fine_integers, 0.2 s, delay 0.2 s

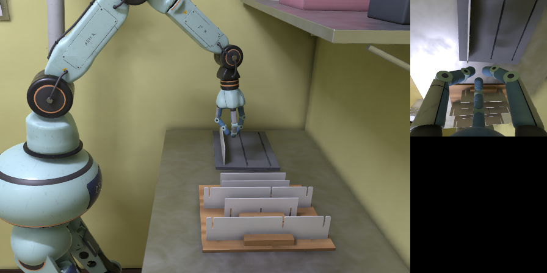R 517 107 128, 9 -4 -100, 90 -42 10, 16, tips 0 -16 146, 14 8 146, -14 8 147. Base. Camera 369 -1043 596, 5 92 -39, 100 -4 2
51688,10728,12835,25837,16386,878,1608,0,-1593,14613,1404,829,14625,-1357,825,14657,0,0,0

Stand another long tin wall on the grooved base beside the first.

53064,-1637,12809,28568,11357,387,1619,0,-1531,14630,1407,842,14621,-1372,823,14654,-25,7,0
